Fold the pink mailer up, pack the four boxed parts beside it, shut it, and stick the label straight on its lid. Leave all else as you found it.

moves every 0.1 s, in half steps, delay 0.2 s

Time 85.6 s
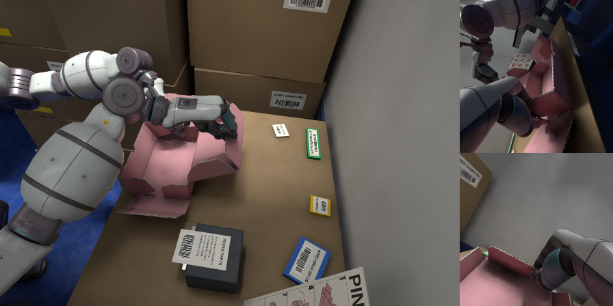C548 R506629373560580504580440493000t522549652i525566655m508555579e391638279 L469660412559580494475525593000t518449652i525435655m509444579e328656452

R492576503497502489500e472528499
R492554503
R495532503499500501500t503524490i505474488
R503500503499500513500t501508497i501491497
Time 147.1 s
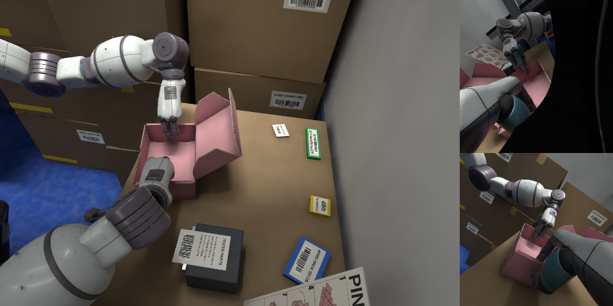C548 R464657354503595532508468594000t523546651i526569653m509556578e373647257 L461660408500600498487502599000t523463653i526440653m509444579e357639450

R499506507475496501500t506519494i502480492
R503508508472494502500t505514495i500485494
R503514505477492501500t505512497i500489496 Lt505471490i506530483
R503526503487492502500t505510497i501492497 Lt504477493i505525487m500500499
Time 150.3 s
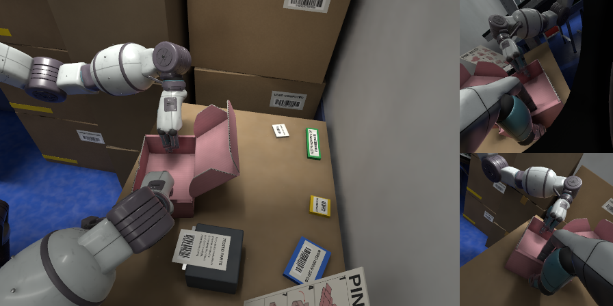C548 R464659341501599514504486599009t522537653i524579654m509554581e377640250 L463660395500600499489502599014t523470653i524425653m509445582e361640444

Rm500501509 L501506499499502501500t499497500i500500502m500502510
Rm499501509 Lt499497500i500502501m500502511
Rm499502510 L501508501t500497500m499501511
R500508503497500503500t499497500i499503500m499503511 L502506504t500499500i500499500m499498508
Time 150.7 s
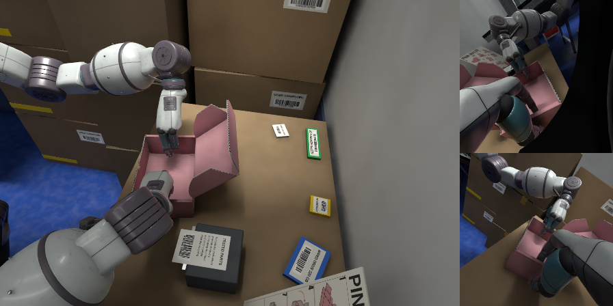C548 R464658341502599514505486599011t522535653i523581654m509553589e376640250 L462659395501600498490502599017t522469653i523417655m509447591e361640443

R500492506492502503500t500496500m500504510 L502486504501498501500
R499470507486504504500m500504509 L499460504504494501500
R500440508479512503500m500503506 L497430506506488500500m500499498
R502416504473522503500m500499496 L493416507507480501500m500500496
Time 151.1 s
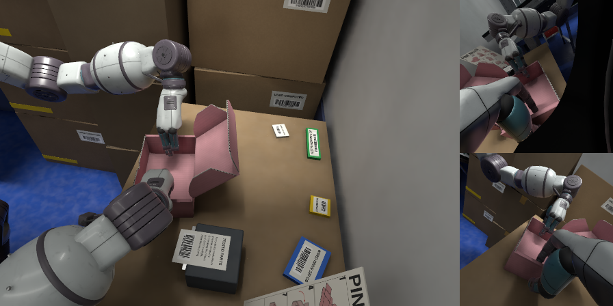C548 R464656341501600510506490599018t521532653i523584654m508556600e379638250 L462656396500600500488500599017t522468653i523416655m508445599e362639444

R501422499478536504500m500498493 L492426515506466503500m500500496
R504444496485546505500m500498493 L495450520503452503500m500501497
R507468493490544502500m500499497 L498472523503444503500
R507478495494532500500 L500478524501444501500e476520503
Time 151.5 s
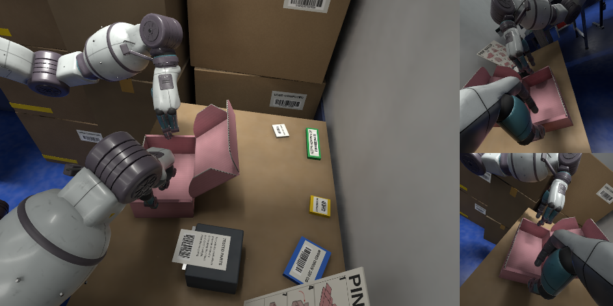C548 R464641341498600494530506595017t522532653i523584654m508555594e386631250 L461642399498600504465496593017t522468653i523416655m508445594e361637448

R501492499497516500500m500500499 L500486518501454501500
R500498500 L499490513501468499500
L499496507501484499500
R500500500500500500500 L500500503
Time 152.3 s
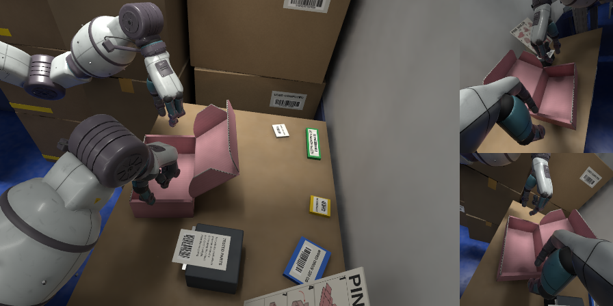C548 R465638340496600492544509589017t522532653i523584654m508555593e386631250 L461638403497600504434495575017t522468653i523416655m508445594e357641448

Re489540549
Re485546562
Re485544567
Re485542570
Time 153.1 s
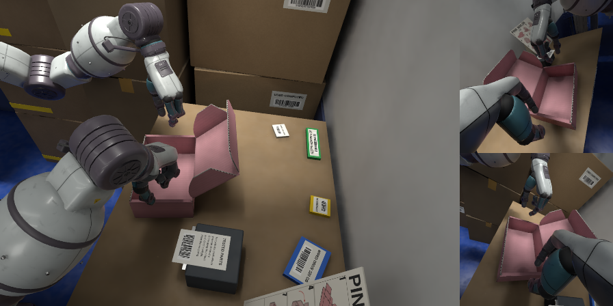C548 R465638340496600493544508589017t522532653i523584654m508555593e380646273 L461638403497600504434495575017t522468653i523416655m508445594e357641448

Re490520577
R499500501e490516577
Re490512577
Re492508578
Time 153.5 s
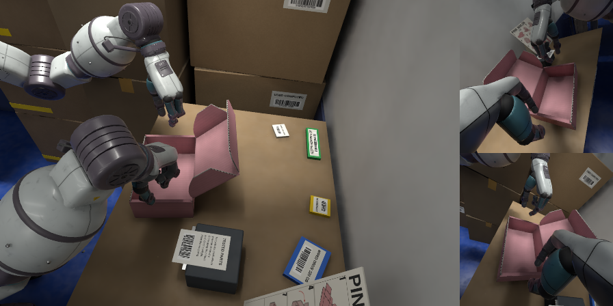C548 R465638340496600493545508589017t522532653i523584654m508555593e377651289 L461638403497600504434495575017t522468653i523416655m508445594e357641448

Re493504574
hold
hold
hold
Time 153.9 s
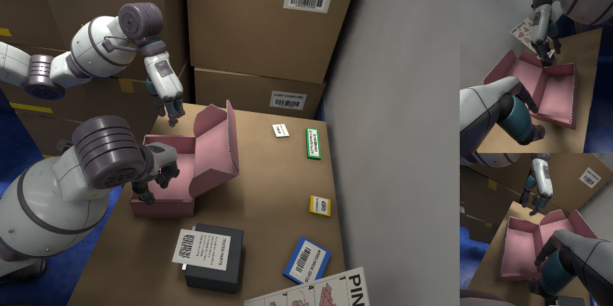C548 R465638340496600493545508589017t522532653i523584654m508555593e375653303 L461638403497600504434495575017t522468653i523416655m508445594e357641448

hold
hold
R494500476500510500500t500498500i500503500e494506468 L499498510500488500500
R490500445501524499500t500494500i499506500e486512423 L497498521500474500500
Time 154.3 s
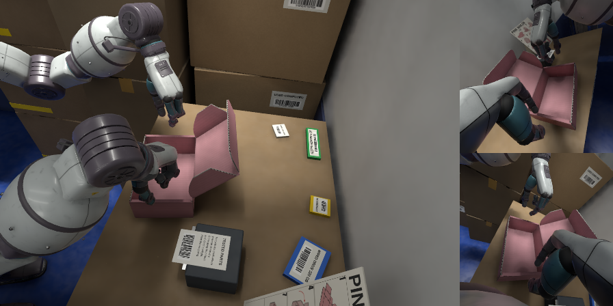C548 R465638340496600492545509589017t522532653i523584654m508555593e376653303 L461638403497600504434495575017t522468653i523416655m508445594e357641448

R498500412500542497500t500491500i499509500e478514384 L493494532500458497500
R514500397501556496500t500490500i499510500e477504367 L492492539498446496500
R553500416503562494500t500489500i499510500e495488404 L491492546498440496500
R592502445503562497500t500489500i500510500e520480469 L494494548498442496500
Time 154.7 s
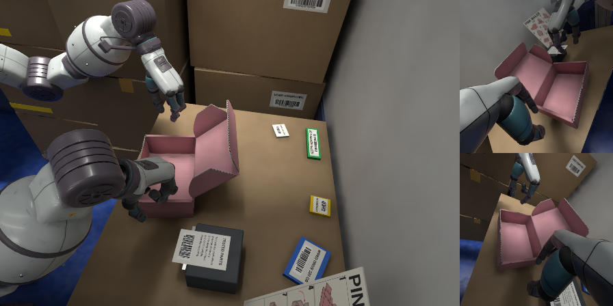C548 R465638324496600493568508573031t521523653i522593655m508555593e372654281 L460637409497600502415497553017t522468653i523416655m508445594e351645449

R616502472501560496500t500489500i500511500e541474518 L497496540500452497500
R624504485500556494500t500489500i500511500e547470537 L497500530500466497500
R627500487498554493500t500489500i500511500 L498498514501482499500
R625498489498554493500t500490500i500510500 L499498504
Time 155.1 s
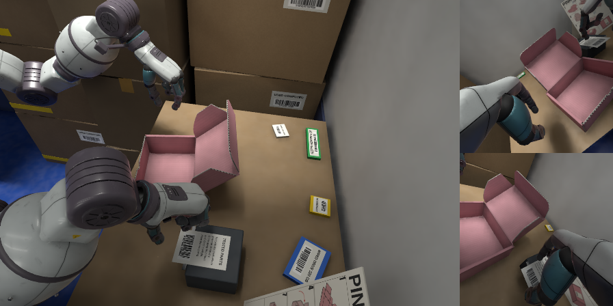C548 R487638315495600497593506537052t521509653i521608655m508555593e380649281 L459635418500600499402500521017t522468653i523416655m508445594e346648449

R625500489498554493500i500506500e560444514
R627500490500554492500e563438514
R627500487500554492500e565430523
R623500492498552493500e568418526
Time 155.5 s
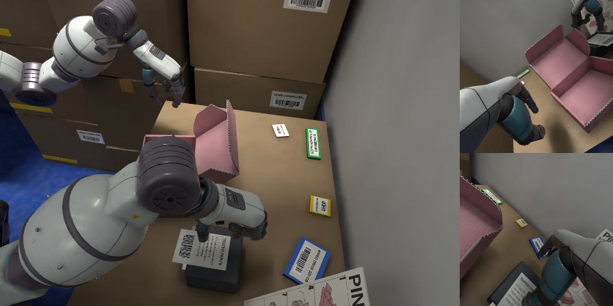C548 R514638312497600498600503498066t521499653i521617655m508555593e393636286 L459635418500600500402500518017t522468653i523416655m508445594e346648449

R618500491497550492500e569406516
R611504490497548492500e565400526
R594526491498540493500e550414540
R573552496498532493500e537432546
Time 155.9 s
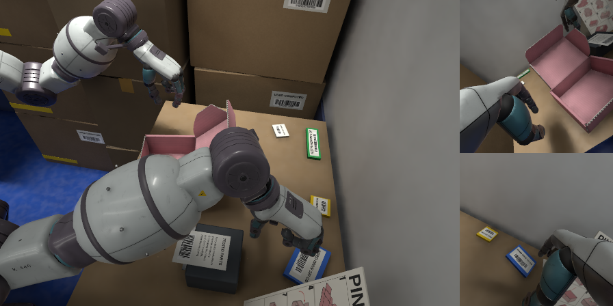C548 R539639309498600499593501462067t521499653i521617655m508555593e408616291 L459635418500600500402500518017t522468653i523416655m508445594e346648449

R552572499498524493500e524448543
R530568503500512494500e510474528
R509558502
R500536503
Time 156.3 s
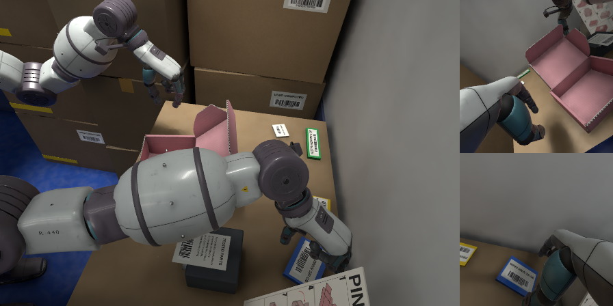C548 R551651308500600499584499446067t521499653i521617655m508555593e415602300 L459635418500600500402500518017t522468653i523416655m508445594e346648449

hold
hold
hold
hold
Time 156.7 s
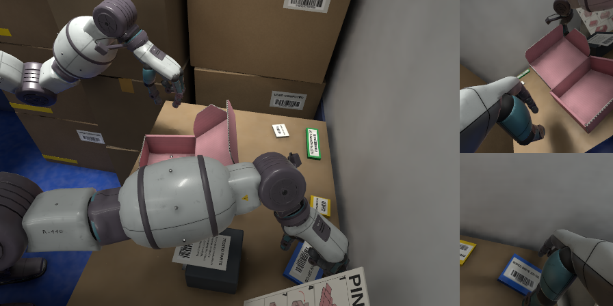C548 R551655308501600499584498446067t521499653i521617655m508555593e414604300 L459635418500600500402500518017t522468653i523416655m508445594e346648449

hold
L499498499
L497498500
hold
hold
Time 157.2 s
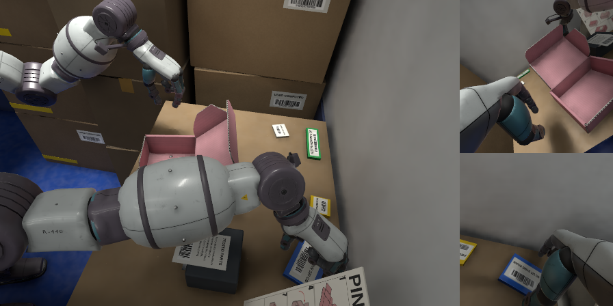C548 R551655309502600499584498446067t521499653i521617655m508555593e414604300 L459635418500600500402500518017t522468653i523416655m508445594e346648449

hold
R500512500
R500526500
R501544499
R501550499t500503500i500499500
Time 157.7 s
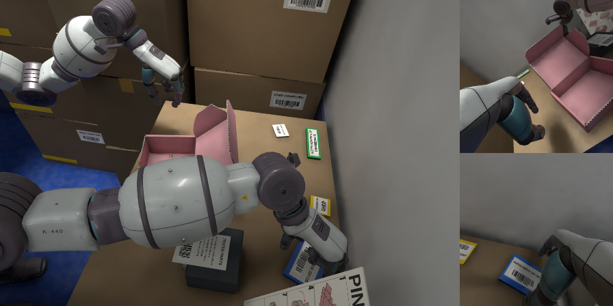C548 R551657309501600499584498446067t521499653i521617655m508555593e414604301 L458635418500600500402500518017t522468653i523416655m508445594e346648449

R501540499t500504500i500498500
R500524500t500509501i500493501m500500498
R500508500t500501500i500498500m500500501
Rt500499500m500500501
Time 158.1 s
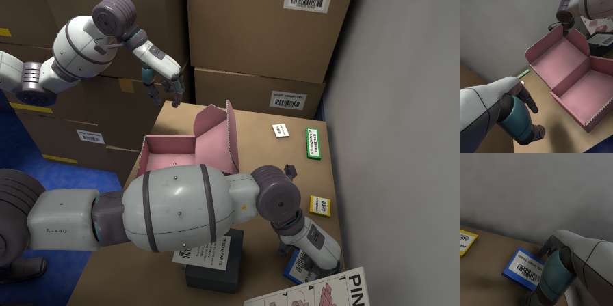C548 R551666308501600499584499446063t521502653i521615655m508555593e414603302 L459635418500600500402500518017t522468653i523416655m508445594e346648449

hold
Rt500502500i500500499
Ri500496500
Rt500506501m500500499
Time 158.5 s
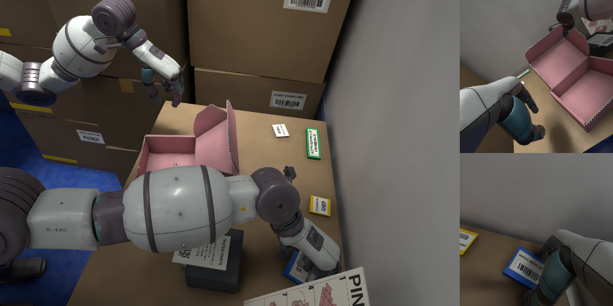C548 R551666308501600500584499446061t521503653i521614655m508555593e415603302 L458635418500600500402500518017t522468653i523416655m508445594e346648449

Rt500513501i500490501m500500496
Rt500513500i500491500
R501506499t501517499i501487500m500500496
Rt501516499i501488500m500500496
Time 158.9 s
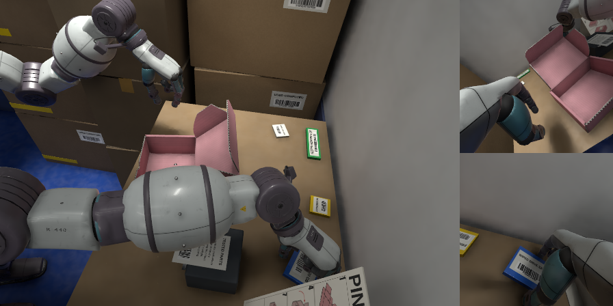C548 R551666309501600500584499446053t521507654i521606655m508555590e414603302 L458635418500600500402500518017t522468653i523416655m508445594e346648449

Rt501519499i502485499m500500496
Rt501519499i502484499m500500496
Rm500500496
Rm500500496
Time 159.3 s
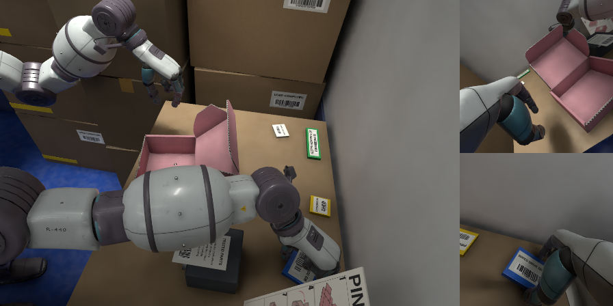C548 R551666309501600500584499446048t521511653i522604655m508555585e415603302 L458635418500600500402500518017t522468653i523416655m508445594e346648449

hold
Ri501485499m500501497
R500502497
R501482499
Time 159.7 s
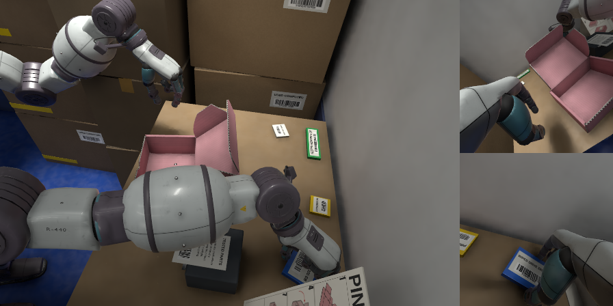C548 R551666309501600500584499446048t521511653i522603655m509555581e415603302 L458635418500600500402500518017t522468653i523416655m508445594e346648449

R501454499
R500416500
R492394500500496500500
R472400504500488500500
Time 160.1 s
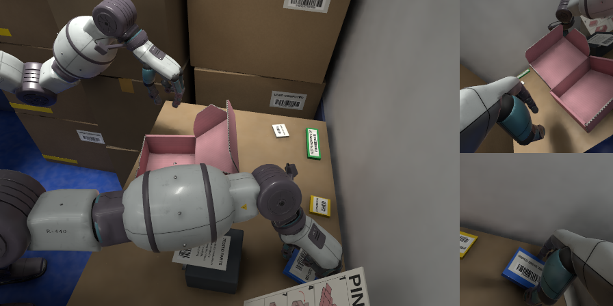C548 R552660308502600499584498446048t521511653i521604655m509556579e414604300 L459635418500600500402500518017t522468653i523416655m508445594e346648449

R448420507499478501500
R421450507500466503500
R400472510501456501500
R384494509501450501500e431596424
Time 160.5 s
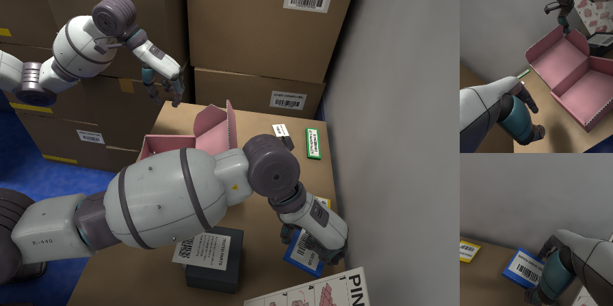C548 R544640309503600498590497456048t521511653i521604655m509556579e408616292 L459635418500600500402500518017t522468653i523416655m508445594e346648449

R382498512502448504500
R382500512502448504500
R383502513502448504500
R383502511502448504500
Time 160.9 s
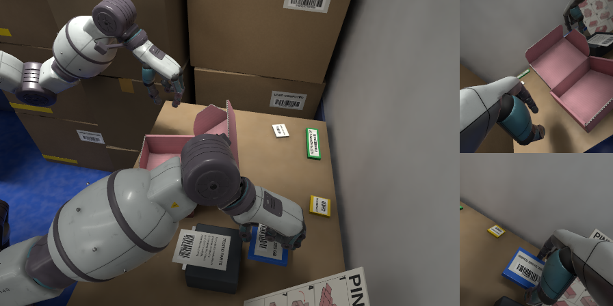C548 R520638312504600499600496491048t521511653i521604655m509556579e393635277 L459635418500600500402500518017t522468653i523416655m508445594e346648449

R383498511503448505500
R383498511503448505500
R383500511502448504500
R383500513502448504500
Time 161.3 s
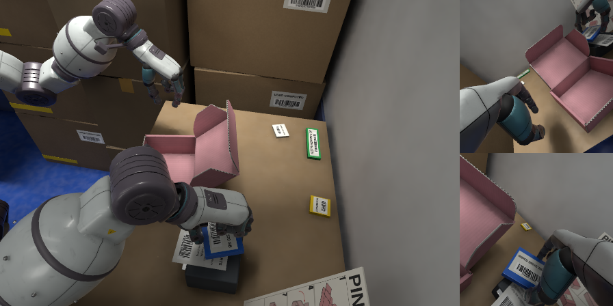C548 R495638315503600500596497528048t521511653i521604655m509556579e380644264 L459635418500600500402500518017t522468653i523416655m508445594e346648449

R385500518502446504500
R400500537502442504500
R421500558502440504500
R455500586500440506500
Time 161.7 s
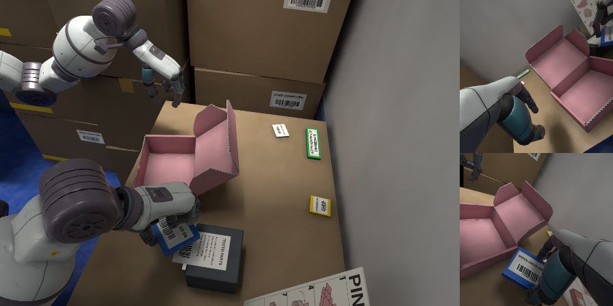C548 R471638318504600500578497562048t521511653i521604655m509556579e369648254 L459635418500600500402500518017t522468653i523416655m508445594e346648449

R487500607502442504500
R509502618502444504500
R516502619502446504500
R518500618503448503500e566470586
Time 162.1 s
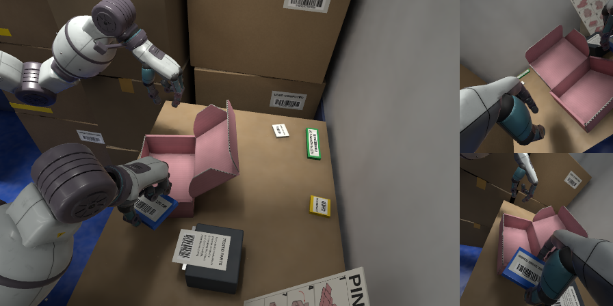C548 R463638337502600501546499589048t521511653i521604655m509556579e378645262 L458635418500600500402500518017t522468653i523416655m508445594e346648449

R518500618501450501500e562468590
R516524603501456501500
R513554579503466500500
R507570546503480500500
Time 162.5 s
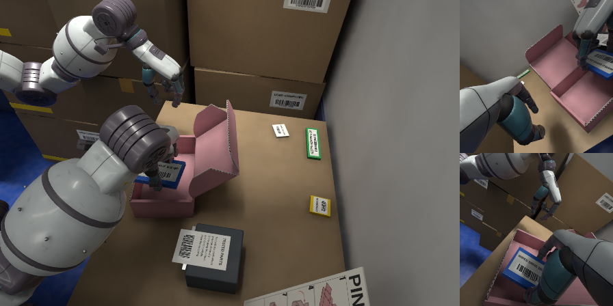C548 R467639362500600501510499600048t521511653i521604655m509556579e391638279 L459635418500600500402500518017t522468653i523416655m508445594e346648449

R502564515
R500542500
R500518497
hold
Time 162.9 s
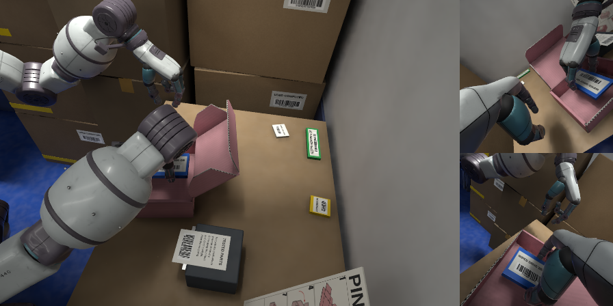C548 R468653370499600501497499600048t521511653i521604655m509556579e389640283 L459635418500600500402500518017t522468653i523416655m508445594e346648449

hold
R499512499
R497526500
R497544500500498500500
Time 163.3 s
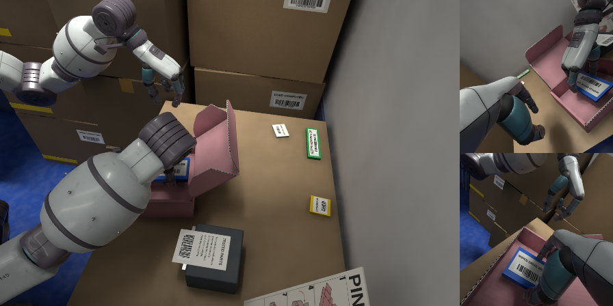C548 R468654370500600502497498600048t521511653i521604655m509556579e389640283 L459635418500600500402500518017t522468653i523416655m508445594e346648449

R497550500
R497542500
R499524499t500514499i501488499
R500510500t500505500i500496500
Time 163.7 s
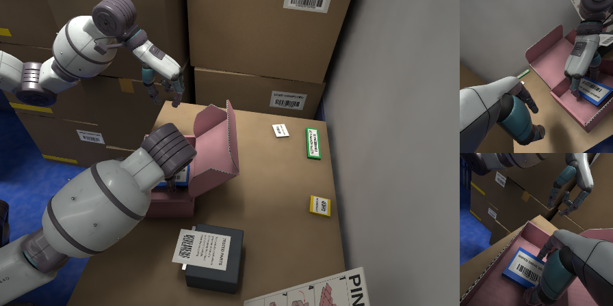C548 R467663370500600502496498600048t521511653i521604655m509556579e386643283 L459635418500600500402500518017t522468653i523416655m508445594e346648449

Rt500499500i500500501
Ri500500501
Rt500499500i500499500
Rt500499500i500500499
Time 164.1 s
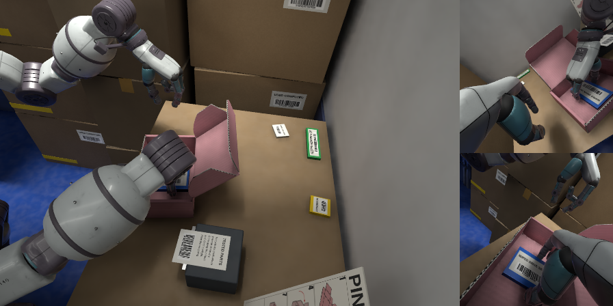C548 R467665370500600502496498600050t521511653i521606655m509556579e386643283 L458635418500600500402500518017t522468653i523416655m508445594e346648449

Rt500496500i500502499
Rt500493500i500505500m500499504
Rt500493500i500505500m500500507
Rt500495500i500503500m500500507
Rm500500507
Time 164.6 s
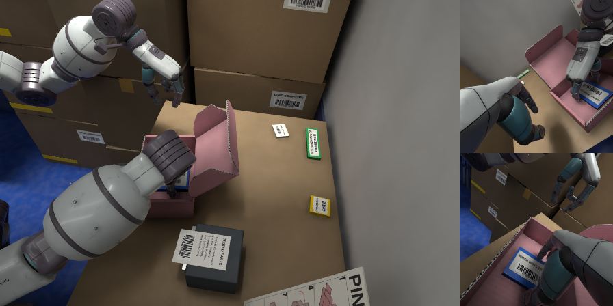C548 R467665370500600502496498600057t521506653i521610655m509555582e386644283 L458635418500600500402500518017t522468653i523416655m508445594e346648449

Ri500499500m500499506
Rm500499505
R500498500
R500490500t501501499
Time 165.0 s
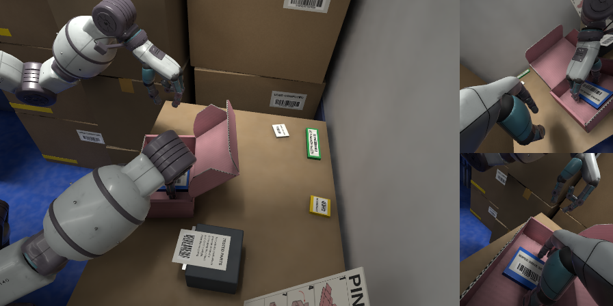C548 R467665370500600502496498600060t521502653i521611655m508554591e386644283 L459635418500600500402500518017t522468653i523416655m508445594e346648449

R500468500t500502500
R500444500t500502500
R500412497
R500390492500506500500
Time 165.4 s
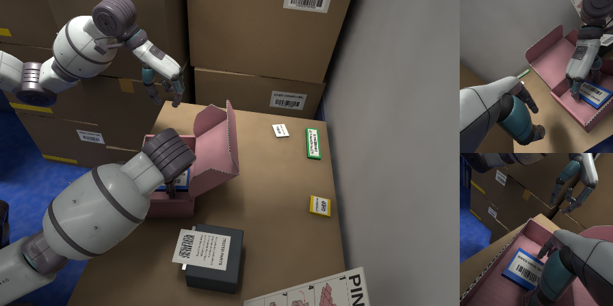C548 R467661370500600502497498600059t521503653i521611655m508554592e387642282 L459635418500600500402500518017t522468653i523416655m508445594e346648449

R498400466499528501500
R494430441499550501500e481510461
R493462421499562501500e459530450
R493484415499566501500
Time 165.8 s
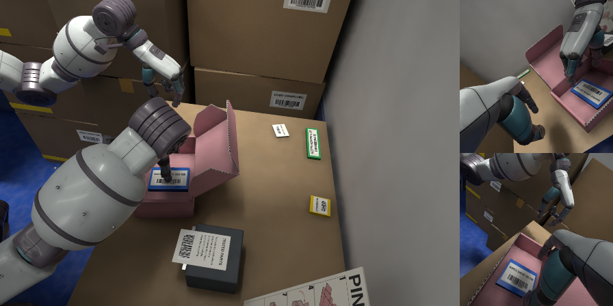C548 R467641365500600501510499599058t521504653i521611655m508554592e389639278 L459635418500600500402500518017t522468653i523416655m508445594e346648449

R491498414499568501500
R491498417499568499500
R491498417497568500500
R491496417497568500500e455526473
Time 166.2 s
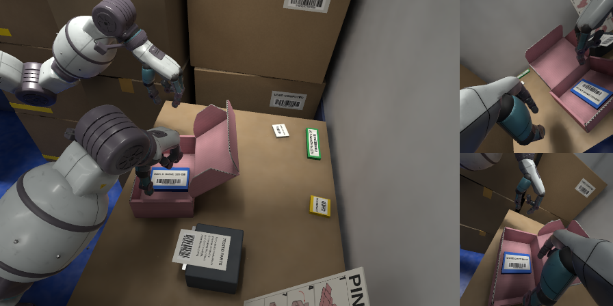C548 R465637347500600501556499583058t521504653i521611655m508554592e378646267 L459635418500600500402500518017t522468653i523416655m508445594e346648449

R491498414497568500500e458524481
R493498418497566500500
R493498432497554500500
R495498452497540500500
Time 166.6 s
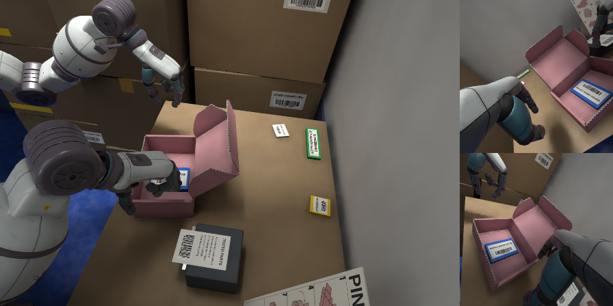C548 R463636330500600501589499546058t521504653i521611655m508554592e369651262 L458635418500600500402500518017t522468653i523416655m508445594e346648449

R497500476497522500500
R500502494
hold
hold
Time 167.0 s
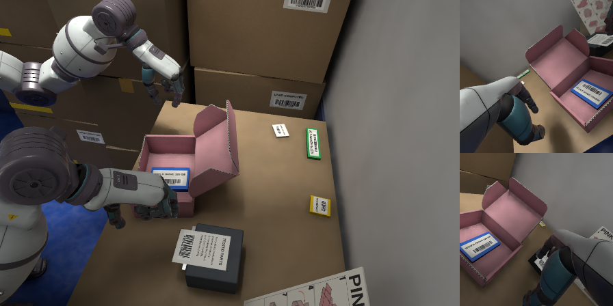C548 R462635321501600501597499523058t521504653i521611655m508554592e367653261 L458635418500600500402500518017t522468653i523416655m508445594e346648449

hold
R497502500 L497500500500498500500 B501500500
R495502503 L496500502 B502499499
R493500505 L493500505 B503499499
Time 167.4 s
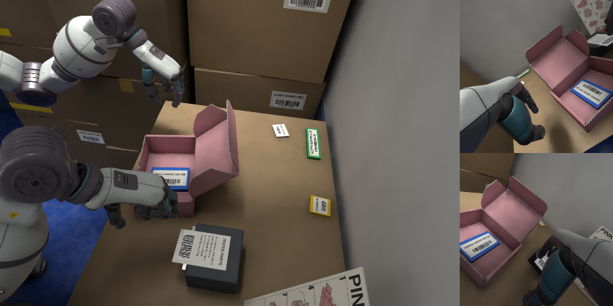C548 R462635321501600500597499523058t521504653i521611655m508554592e367652261 L458635418500600500402500518017t522468653i523416655m508445594e346648449

R492500506499498501500 L489500506 B505498499
R489500506 L483500507 B506498499
R485500508 L482502508 B508497498
R482500508 L479502508 B509497498
